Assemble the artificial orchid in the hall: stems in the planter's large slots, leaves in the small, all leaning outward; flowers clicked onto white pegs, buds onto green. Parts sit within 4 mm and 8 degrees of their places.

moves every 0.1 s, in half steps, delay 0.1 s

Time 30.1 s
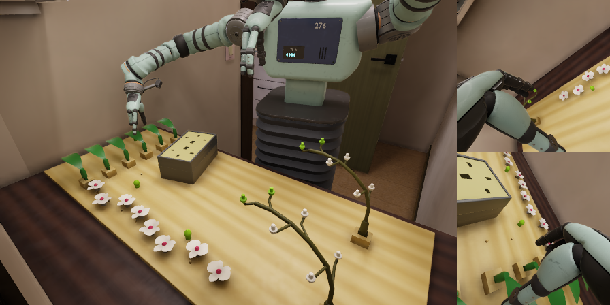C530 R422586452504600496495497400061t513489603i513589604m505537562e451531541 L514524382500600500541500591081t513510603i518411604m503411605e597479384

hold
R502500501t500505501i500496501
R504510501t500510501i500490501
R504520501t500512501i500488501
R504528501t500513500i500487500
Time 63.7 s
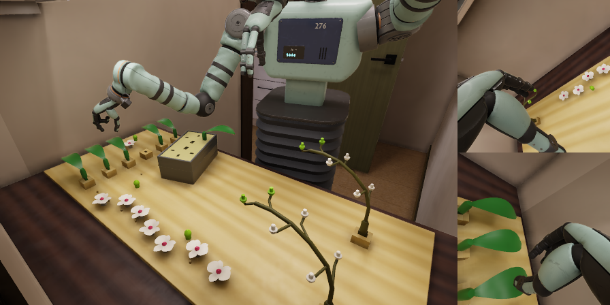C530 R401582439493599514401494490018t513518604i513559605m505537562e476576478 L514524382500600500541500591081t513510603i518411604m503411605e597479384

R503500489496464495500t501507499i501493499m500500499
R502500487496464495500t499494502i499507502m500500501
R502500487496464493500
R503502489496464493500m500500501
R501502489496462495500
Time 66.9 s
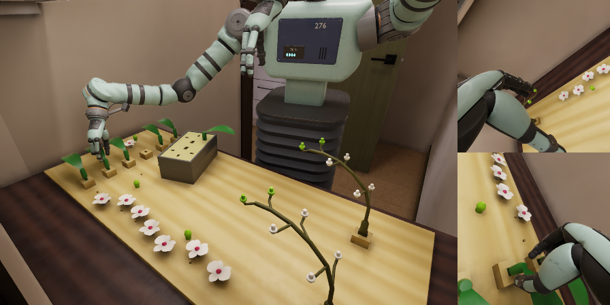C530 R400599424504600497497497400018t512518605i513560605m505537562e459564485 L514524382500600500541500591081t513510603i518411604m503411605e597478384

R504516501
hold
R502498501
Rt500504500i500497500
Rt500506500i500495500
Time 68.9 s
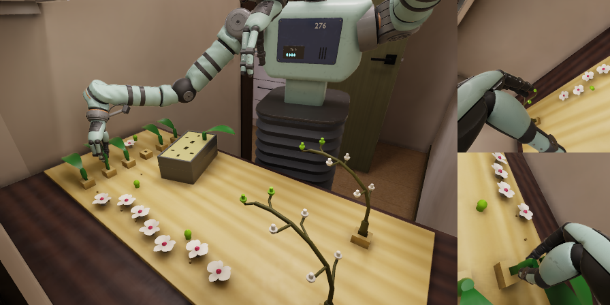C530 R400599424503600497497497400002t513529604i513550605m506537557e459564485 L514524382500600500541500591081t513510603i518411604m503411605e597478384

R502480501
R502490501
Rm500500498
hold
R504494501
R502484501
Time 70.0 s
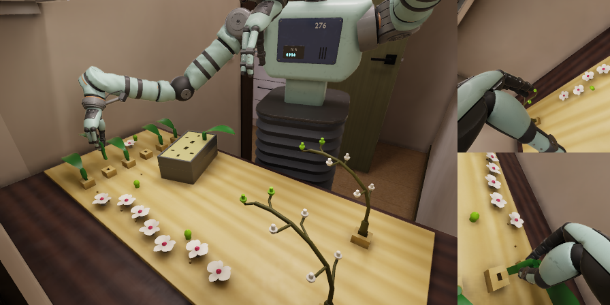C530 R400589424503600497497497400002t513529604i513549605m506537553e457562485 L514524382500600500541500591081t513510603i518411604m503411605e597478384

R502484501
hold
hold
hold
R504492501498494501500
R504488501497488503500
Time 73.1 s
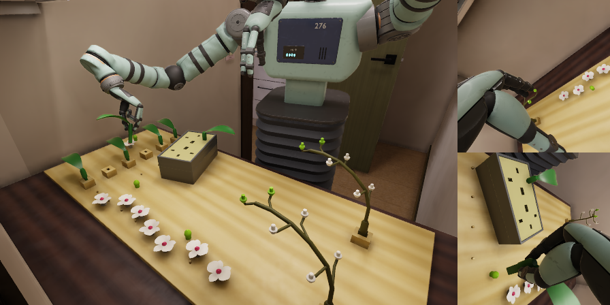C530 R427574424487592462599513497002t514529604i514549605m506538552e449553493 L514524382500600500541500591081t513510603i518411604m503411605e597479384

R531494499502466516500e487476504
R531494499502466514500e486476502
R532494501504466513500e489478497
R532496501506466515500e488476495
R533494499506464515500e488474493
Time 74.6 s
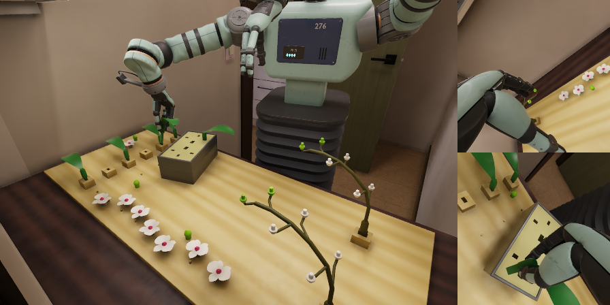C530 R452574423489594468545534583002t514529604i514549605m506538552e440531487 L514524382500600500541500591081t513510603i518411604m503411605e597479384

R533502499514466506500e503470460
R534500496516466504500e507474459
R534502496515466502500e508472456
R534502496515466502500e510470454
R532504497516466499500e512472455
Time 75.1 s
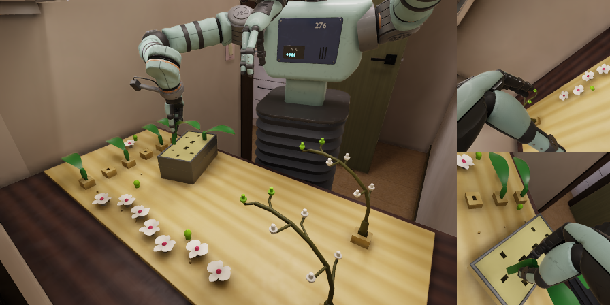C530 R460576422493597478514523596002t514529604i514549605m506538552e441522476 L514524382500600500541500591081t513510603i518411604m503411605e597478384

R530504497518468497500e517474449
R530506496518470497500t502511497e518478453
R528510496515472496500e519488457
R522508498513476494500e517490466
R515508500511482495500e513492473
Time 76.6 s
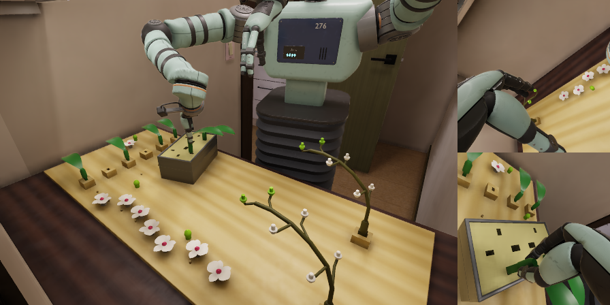C530 R471583420505600498473503596002t514530604i514550605m506538552e447516460 L514524382500600500541500591081t513510603i518411604m503411605e597478384

R504506507
R503508503
R502510499
hold
hold
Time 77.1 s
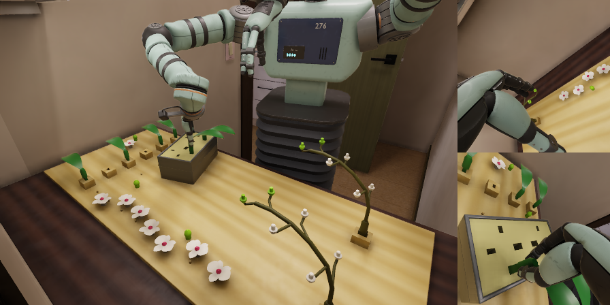C530 R471585420505600498473503596002t514530604i514550605m506538552e447518460 L514524382500600500541500591081t513510603i518411604m503411605e597478384

hold
R502508501
R502518501
R502522501
R501522502
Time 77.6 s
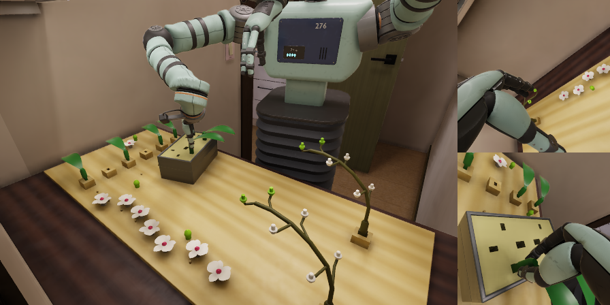C530 R471588420505600498473503596002t514530604i514550605m506538552e448520460 L514524382500600500541500591081t513510603i518411604m503411605e597478384

R501518502
R502512501
R502506501
hold
hold
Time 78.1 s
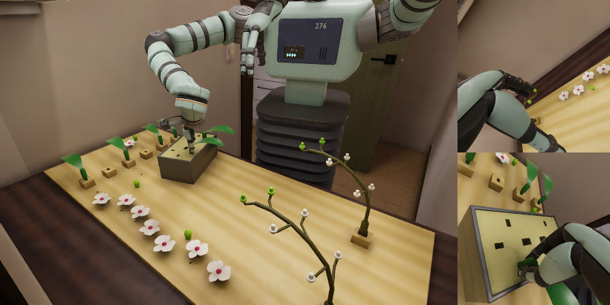C530 R471591420505600498473504596002t514530604i514550605m506538552e448523460 L514524382500600500541500591081t513510603i518411604m503411605e597478384

Rt501505498i500495498
R502498501t499500500i500499500
R502496501t500499500i500501500
Rt500498500i500502500
Rt500498500i500502500
Rt500497500i500503500
Rt500492500i500508500m500499504
Rt499491500i499508500m500498506
Rt499493500m500499507
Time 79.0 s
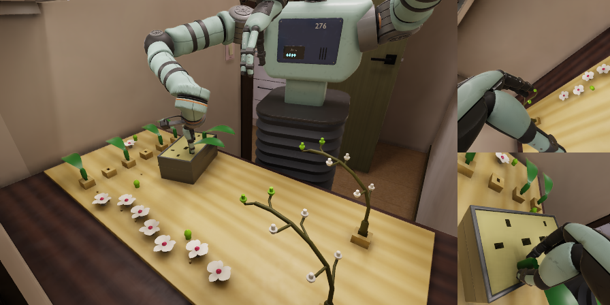C530 R471591420505600498473503596009t514525605i514555606m506538553e448523460 L514524382500600500541500591081t513510603i518411604m503411605e597478384

Rm500500505
Rm500500504
hold
hold
R501496502
R490486503
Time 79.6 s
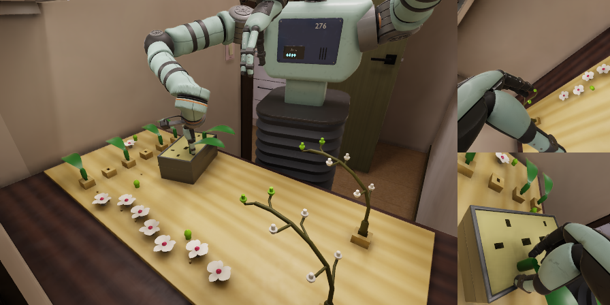C530 R471591420505600498473503596018t513518605i513561606m506536562e448523460 L514524382500600500541500591081t513510603i518411604m503411605e597478384

R479472506
R465456508m500500501
R453446509499500502500
R440454507495500512500
R430468503492500523500
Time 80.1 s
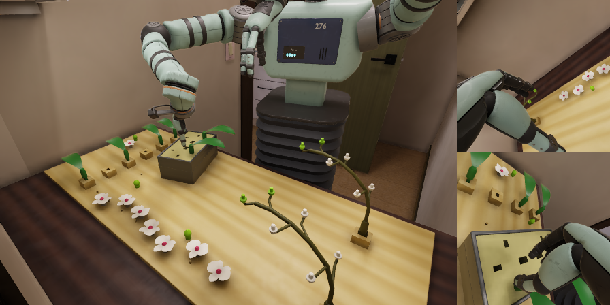C530 R463583422504600497473504596018t513518605i513561606m506536562e445516464 L514524382500600500541500591081t513510603i518411604m503411605e597478384

R426488496492500529500
R425504492491502534500
R426514490492502536500
R426520488490500536500
R428522487489500534500
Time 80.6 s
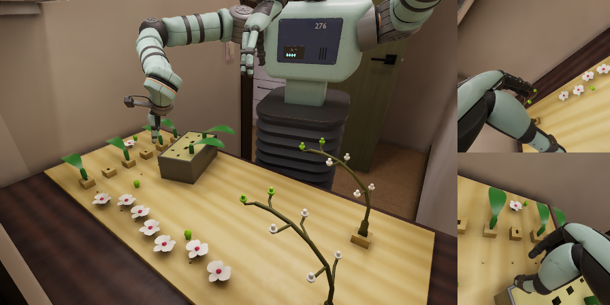C530 R441581420478597490473504596018t513518605i513561606m506536562e443515468 L514524382500600500541500591081t513510603i518411604m503411605e597478384

R428522489489500534500
R428524489489500534500
R428526487490500536500
R428528487488500537500
R432528486489500534500
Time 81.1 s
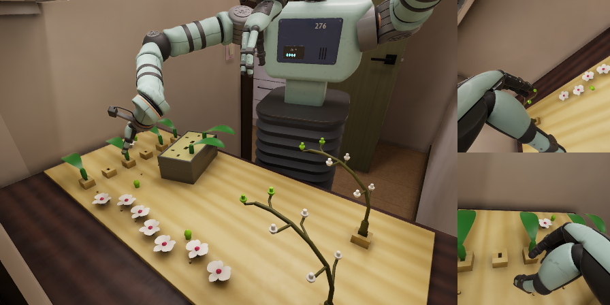C530 R419588416449584482473504596018t513518605i513561606m506536562e444525469 L514524382500600500541500591081t513510603i518411604m503411605e597478384

R436526487490500532500
R442524487490500530500
R454522490491498526500
R464518492493498521500
R477512494496500514500
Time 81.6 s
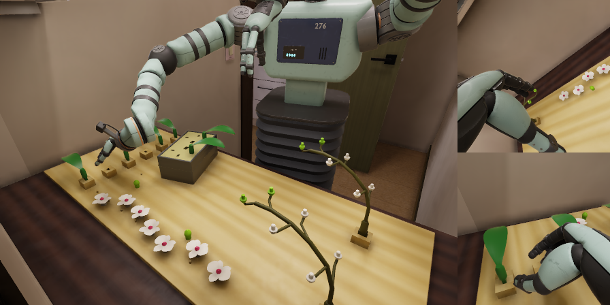C530 R401595413428565476472505596018t513518605i513561606m506536562e449534465 L514524382500600500541500591081t513510603i518411604m503411605e597478384

R489508497496500507500
R496504499
hold
hold
hold
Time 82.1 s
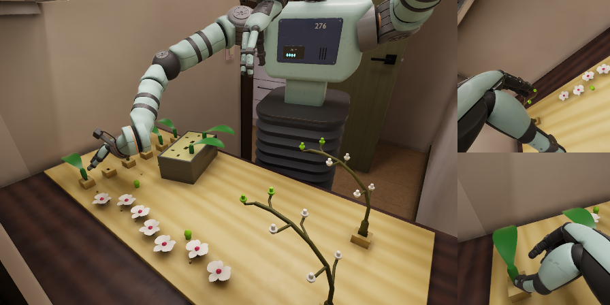C530 R397598412424560474472505596018t513518605i513561606m506536562e451537462 L514524382500600500541500591081t513510603i518411604m503411605e597478384

hold
R498502499
R490510495501500502500
R481516493
R477516492
R481512493
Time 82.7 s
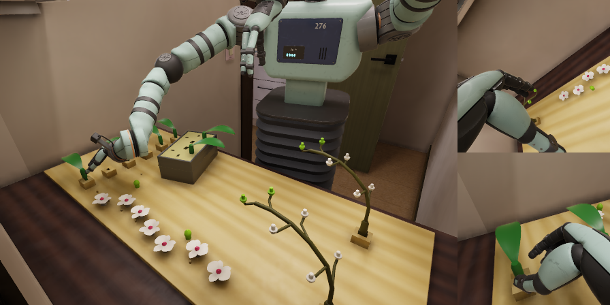C530 R394601410424559475472505596018t513518605i513561606m506536562e454539459 L514524382500600500541500591081t513510603i518411604m503411605e597478384

R488506495
hold
hold
hold
Rt500503500i500496500
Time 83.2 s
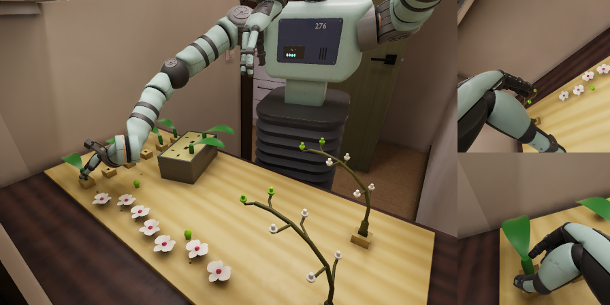C530 R390603409424559474472505596018t513518605i513561606m506536562e459542455 L514524382500600500541500591081t513510603i518411604m503411605e597478384

Rt500506500i500494500
Ri500494500
Rt500505500i500493500
Rt500504500i500494500
Rt500504500i501493500
Rt500505500i501493500
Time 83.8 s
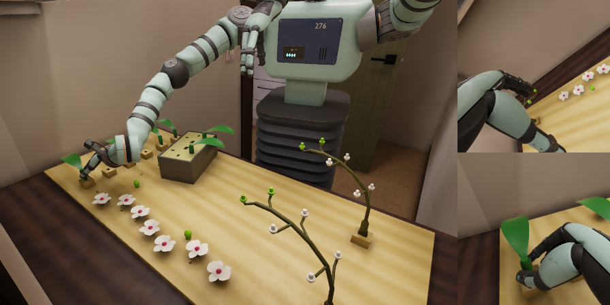C530 R390603409424559474472505596007t513524605i513553606m506536562e459542455 L514524382500600500541500591081t513510603i518411604m503411605e597478384

Rt499503500i500498500
Rt500504499i501494498
Rt501508497i502490496m500500498
Rt501511496i502487495m500500497
R503490503
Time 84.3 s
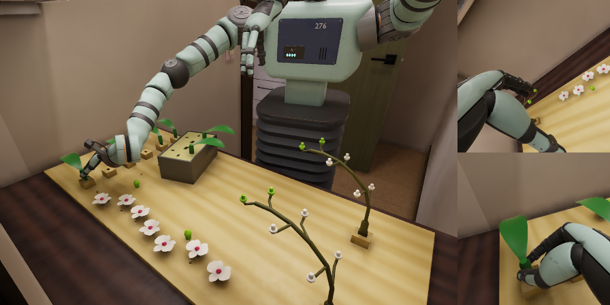C530 R390603409424559474472505596004t513526605i514549606m506536562e459542455 L514524382500600500541500591081t513510603i518411604m503411605e597478384

R503482503t501512497m500500497
R503472503i502488496m500500497
R503468503
R503466503m500500497
R503468503
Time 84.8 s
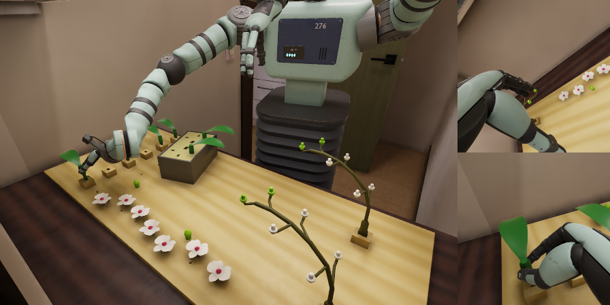C530 R390599409424559474472505596003t513527605i513549606m506536558e455539457 L514524382500600500541500591081t513510603i518411604m503411605e597478384

R503478503
Rm500500498
hold
hold
R504488501500494500500t502511496m500501498
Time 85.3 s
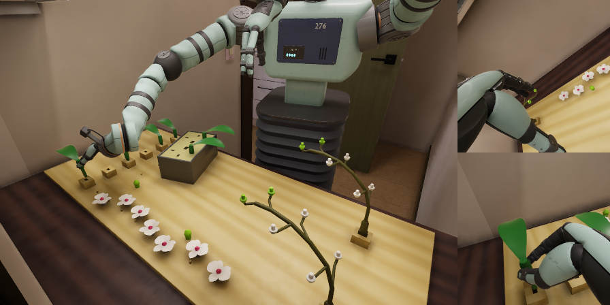C530 R390595409424559474472505596002t513527605i513548606m506536554e453537459 L514524382500600500541500591081t513510603i518411604m503411605e597478384

R507482502499488502500
R514476504499480502500
R521470507498472501500
R526466505496466501500
R533468505497462503500
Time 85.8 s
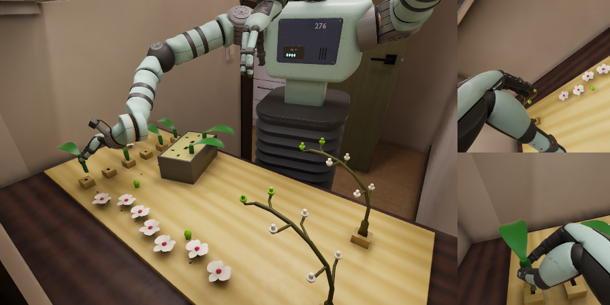C530 R393590409429558460455506589002t514528604i513548606m506538553e446532468 L514524382500600500541500591081t513510603i518411604m503411605e597478384

R539470505497462503500
R541472505499462502500
R541474505499462502500
R541476505497462503500
R543478506497462503500
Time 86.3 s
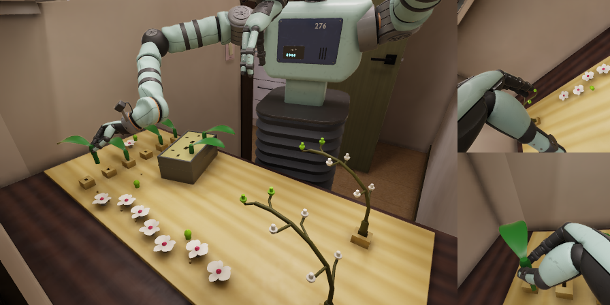C530 R404583410447555436426506567002t514528604i513548606m506538553e439523483 L514524382500600500541500591081t513510603i518411604m503411605e597478384

R545478506499462502500
R548480507499460502500
R548482507497460503500
R548482507497462503500
R550484508499462502500
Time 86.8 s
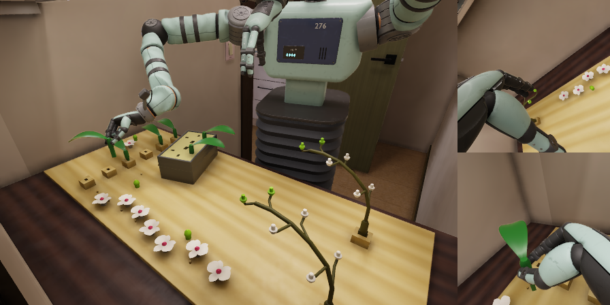C530 R417578411472552420407505536002t514528604i513548606m506538553e437515495 L514524382500600500541500591081t513510603i518411604m503411605e597479384

R553486510499462502500
R555486509499460502500t500510497
R555488509499460502500
R557490509499462502500
R559494510499462504500
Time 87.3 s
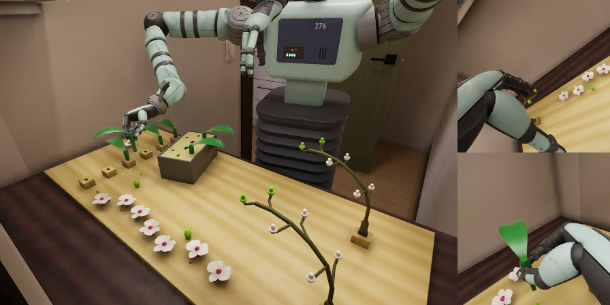C530 R432576413501551414400502500002t514528604i513548606m506538553e437510504 L514524382500600500541500591081t513510603i518411604m503411605e597479384

R560496512499462504500
R562496513499460502500
R564500513501460502500
R562504513501464502500
R558508513501466502500
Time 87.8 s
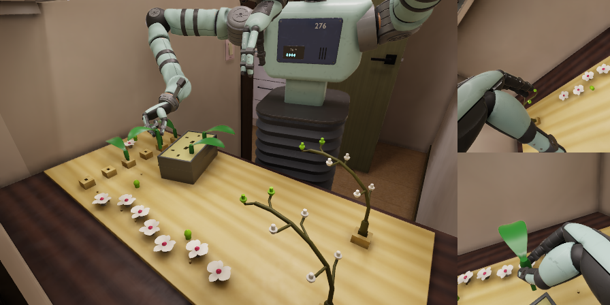C530 R449576416530552420407499465002t514528604i513548606m506538553e438507510 L514524382500600500541500591081t513510603i518411604m503411605e597479384

R549512511501472502500
R538516508500478500500
R523516506500484500500
R509514504
R504506501500496500500
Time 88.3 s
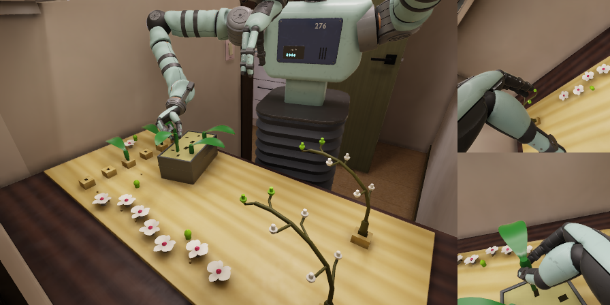C530 R460580418546553428416499446002t514528604i513548606m506538553e438509511 L514524382500600500541500591081t513510603i518411604m503411605e597479384

hold
hold
R501500504501498502500
R501504504501496502500
R501506502
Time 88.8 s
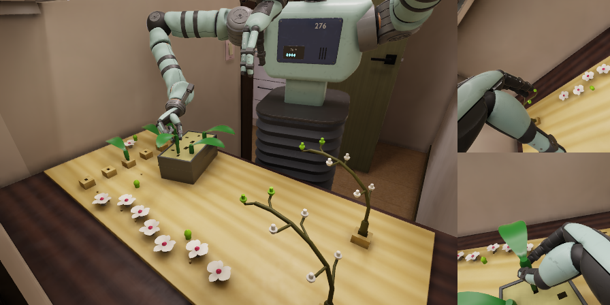C530 R460582419547553429417498444002t514528604i513548606m506538553e438510511 L514524382500600500541500591081t513510603i518411604m503411605e597479384

R499504498
R501504496
R501506496
R501508498
R502508501
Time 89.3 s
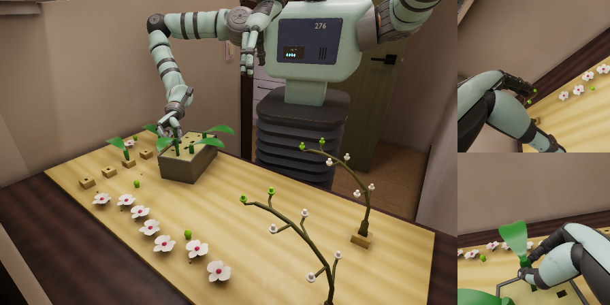C530 R459584418548553430418499443002t514528604i513548606m506538553e438512510 L514524382500600500541500591081t513510603i518411604m503411605e597479384

R503506503
hold
Rt498510497
hold
R504500501
R504508501
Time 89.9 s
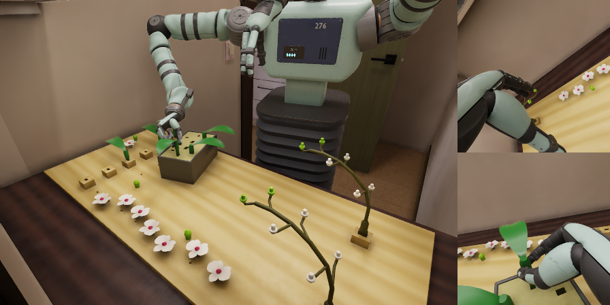C530 R459586418547553430418498443002t514528604i513548606m506538553e438513509 L514524382500600500541500591081t513510603i518411604m503411605e597479384

R502516501e498508486
R502522501e498512486
R502522501
R502518501
R502512501
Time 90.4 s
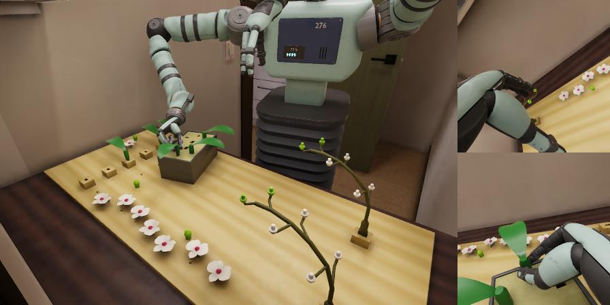C530 R459590418548553430418498443002t514528604i513548606m506538553e437515507 L514524382500600500541500591081t513510603i518411604m503411605e597478384

R502506501
hold
hold
R502498501t499508498i502491497
Rt499503499i500497499
Rt500499500i500501500
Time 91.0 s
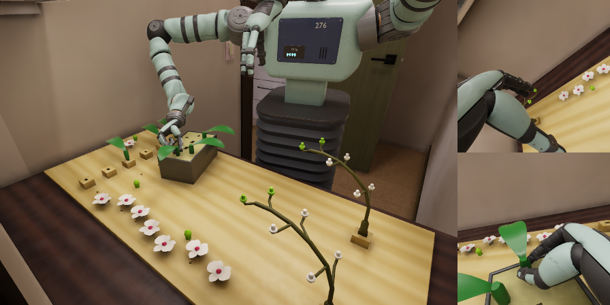C530 R459591418547553430418498443003t514528604i514548606m506538553e437516507 L514524382500600500541500591081t513510603i518411604m503411605e597479384

R504496501t500499500
Rt500498500i500502500
Rt500498500i500502500
Rt500494500i499507500m500500501
Rt499491500i499511500m500500502
R502498501t499493500m500499506
Rt499497500m500499504
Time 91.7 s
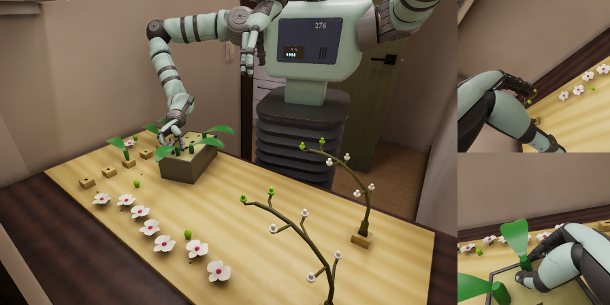C530 R459591418547553430418498443013t514521604i513555606m506537554e437516507 L514524382500600500541500591081t513510603i518411604m503411605e597478384

Rm499500505
Rm499500505
hold
R501494502m500500502
R495488512m500500501
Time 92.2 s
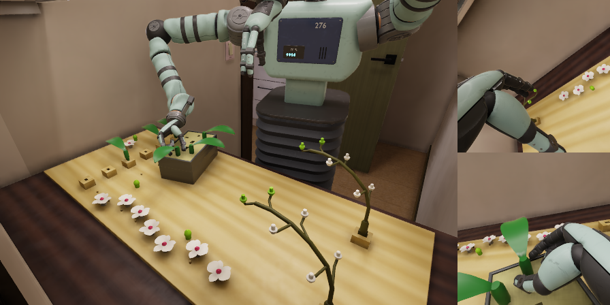C530 R459591418547553430418498443019t513518604i512561606m505536561e437516507 L514524382500600500541500591081t513510603i518411604m503411605e597478384

R488480522500502500500
R482476530501508498500
R482478530507514494500
R484488525510520491500
R485496521513526488500
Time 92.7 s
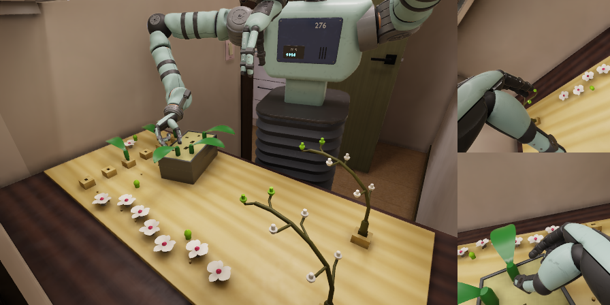C530 R455587424544554428414502448018t513518604i512561606m505536562e438510512 L514524382500600500541500591081t513510603i518411604m503411605e597478384

R485500519515530487500
R487502518515532487500
R487502518515532487500
R487502520515530487500
R490502522517530487500
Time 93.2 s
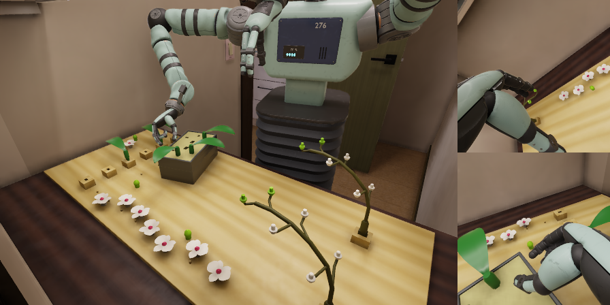C530 R450588429531559425405518475018t513518604i512561606m505536562e438507513 L514524382500600500541500591081t513510603i518411604m503411605e597479384

R489502520517530487500
R490502522515530487500
R490502524515532487500
R490502524518532489500
R492500523518530489500
